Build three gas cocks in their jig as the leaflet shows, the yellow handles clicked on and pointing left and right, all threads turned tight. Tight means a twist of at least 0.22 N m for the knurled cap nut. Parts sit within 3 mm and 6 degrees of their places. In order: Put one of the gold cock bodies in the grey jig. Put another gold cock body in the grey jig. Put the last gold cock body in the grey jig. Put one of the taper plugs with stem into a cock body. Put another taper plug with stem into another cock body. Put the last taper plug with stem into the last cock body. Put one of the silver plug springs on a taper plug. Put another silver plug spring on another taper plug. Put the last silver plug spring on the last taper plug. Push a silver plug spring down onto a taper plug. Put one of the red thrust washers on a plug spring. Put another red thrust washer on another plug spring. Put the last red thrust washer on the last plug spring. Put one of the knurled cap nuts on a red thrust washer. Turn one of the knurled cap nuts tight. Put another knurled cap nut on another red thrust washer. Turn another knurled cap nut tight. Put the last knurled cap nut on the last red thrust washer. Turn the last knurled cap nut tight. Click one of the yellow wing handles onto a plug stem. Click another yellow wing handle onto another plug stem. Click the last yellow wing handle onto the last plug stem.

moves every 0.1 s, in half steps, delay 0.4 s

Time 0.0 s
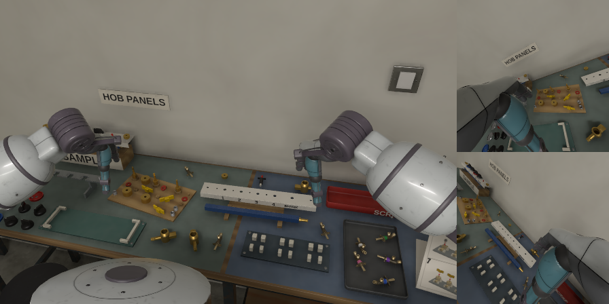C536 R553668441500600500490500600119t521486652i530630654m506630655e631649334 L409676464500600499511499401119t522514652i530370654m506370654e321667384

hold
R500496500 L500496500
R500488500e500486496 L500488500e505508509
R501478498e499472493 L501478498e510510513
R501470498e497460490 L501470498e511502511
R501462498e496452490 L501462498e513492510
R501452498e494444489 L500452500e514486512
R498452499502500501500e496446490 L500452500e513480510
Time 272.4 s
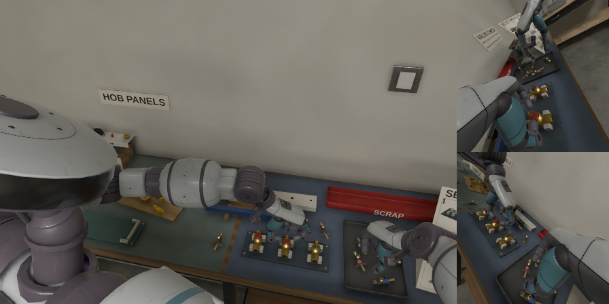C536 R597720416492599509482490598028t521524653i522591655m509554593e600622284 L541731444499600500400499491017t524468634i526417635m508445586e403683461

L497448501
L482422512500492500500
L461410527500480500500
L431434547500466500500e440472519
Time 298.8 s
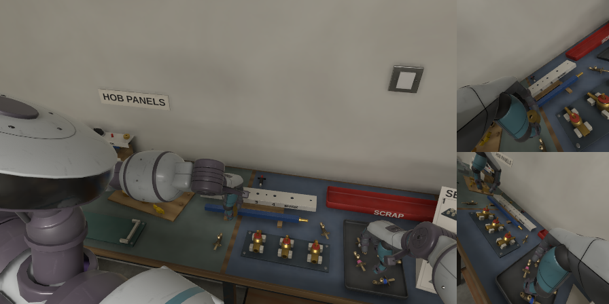C536 R597720416492599509482490598028t521524653i522591655m509554593e600622284 L501713458501600500471500404027t521467653i534422655m509418654e380679463

L500510500e499504497
L500504500
hold
hold
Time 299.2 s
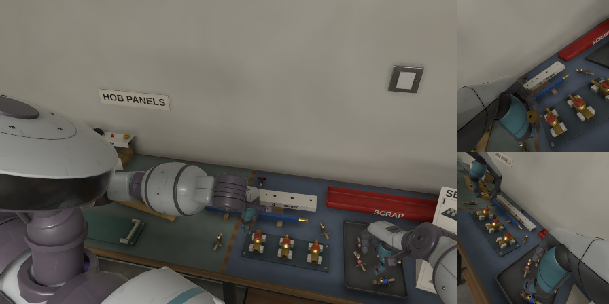C536 R597720416492599509482490598028t521524653i522591655m509554593e600622284 L511717450500600501475500403027t521467653i534422655m509418654e397685460

hold
hold
L510500496
L525502493
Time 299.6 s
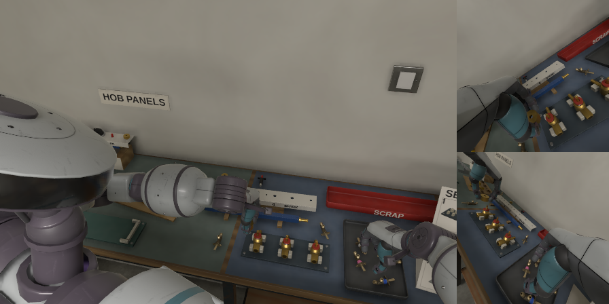C536 R597720416492599509482490598028t521524653i522591655m509554593e600622284 L511718450500600501475501403027t521467653i534422655m509418654e397685460

L537508489
L539514488
L528520490
L510520496
L500514500
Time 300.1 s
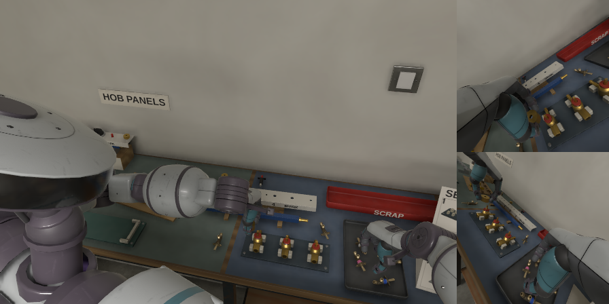C536 R597720417492599509482490598028t521524653i522591655m509554593e600622284 L513718450500600500475500403027t521467653i534422655m509418654e399686459

L497506501e497498503
Le498494504
hold
hold
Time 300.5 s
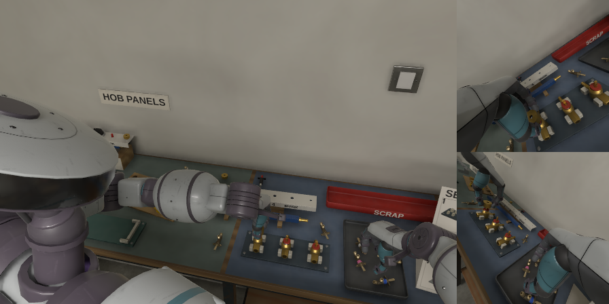C536 R597720416492599509482490598028t521524653i522591655m509554593e600622284 L519722448500600500475500403027t521467653i534422655m509418654e405688458

hold
hold
hold
L500500500
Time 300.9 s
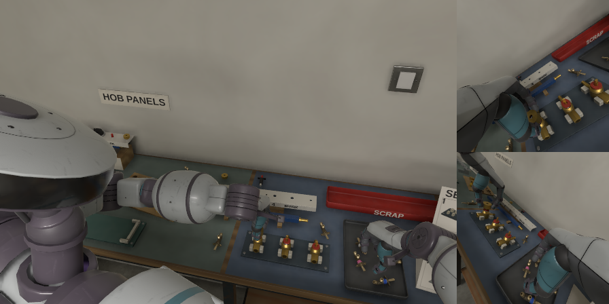C536 R597720417492599509482490598028t521524653i522591655m509554593e600622284 L519723448500600501475501403027t521467653i534422655m509418654e404688458

L500502500
L500506500
L500508500
L501510498t501486497m500505499
L501512498
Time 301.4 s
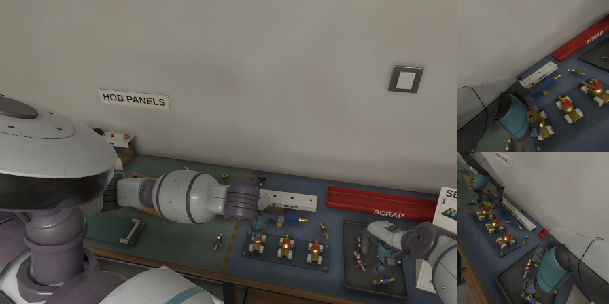C536 R597720416492599509482490598028t521524653i522591655m509554593e600622284 L519723448500600500475501403027t521467653i534422655m509418654e404688458

L501512498
L500494500
hold
hold
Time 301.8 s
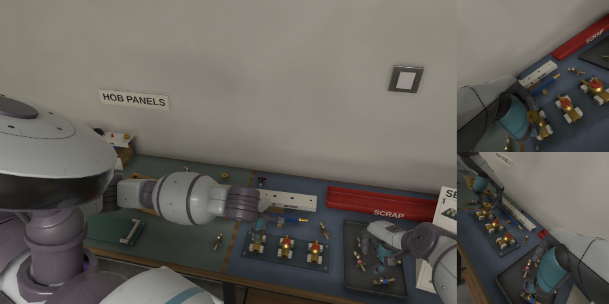C536 R597720416492599509482490598028t521524653i522591655m509554593e600622284 L519725448500600501475501403027t520467653i534422655m509418654e404688457

hold
hold
hold
L500498500
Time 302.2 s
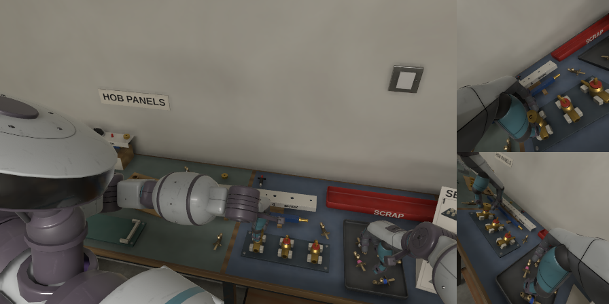C536 R597720417492599509482490598028t521524653i522591655m509554593e600622284 L519724448500600501475501403027t520467653i534422655m509418654e404688457

L500494500
hold
L499496502500498500500
L498502504
L501508503
L500512500
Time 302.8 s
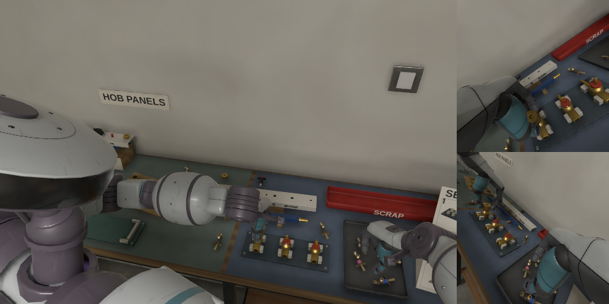C536 R597720416492599509482490598028t521524653i522591655m509554593e600622284 L519724448500600500475500403027t520467653i534422655m509418654e404688457

L501512498
L500510500
L501512498
L501512498
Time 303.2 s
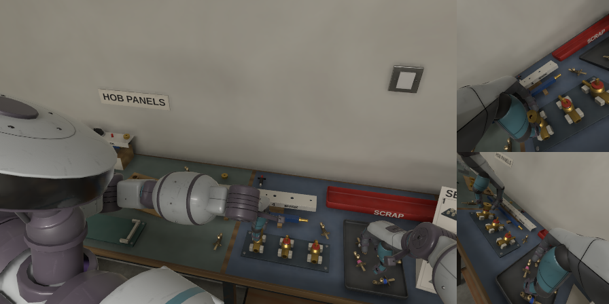C536 R597720416492599509482490598028t521524653i522591655m509554593e600622284 L519724449500600500475500403027t520467653i534422655m509418654e404689457

L501512498
L500508500t503486497
L500504500
L500500500
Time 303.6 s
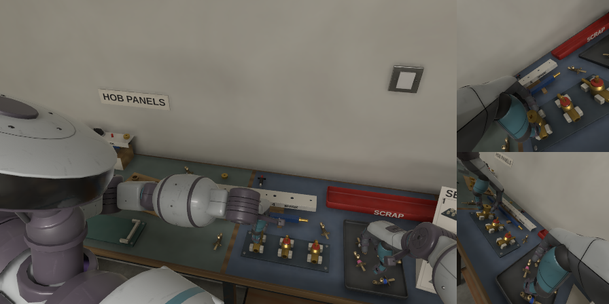C536 R597720416492599509482490598028t521524653i522591655m509554593e600622284 L519727448500600500475500403027t520467653i534422655m509418654e404690456

hold
hold
hold
hold
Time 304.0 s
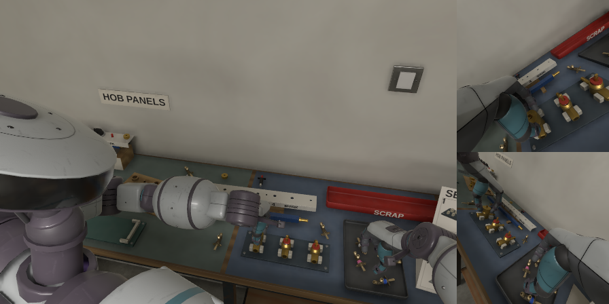C536 R597720416492599509482490598028t521524653i522591655m509554593e600622284 L519728448500600501475501403027t520467653i534422654m509418654e404690456

hold
L500500500500516500500t503484496i498509497m500506497
L500500500500536500500
L498502499500570500500t503483496m500506498
L498502499498600499500e407440537
L496502500498608499500
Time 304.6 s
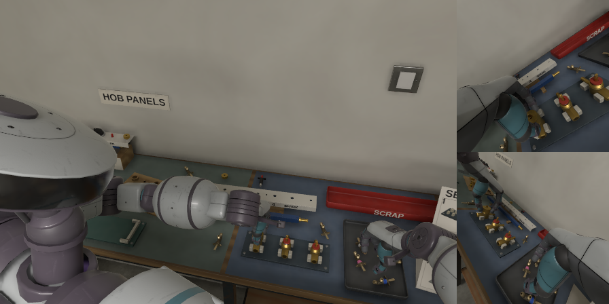C536 R597720416492599509482490598028t521524653i522591655m509554593e600622284 L519728448500600501475501403027t520467653i534422654m509418654e404690456

L496502500498604499500
L498502499498594499500e449436529
L499502502498584499500
L499502502496578498500
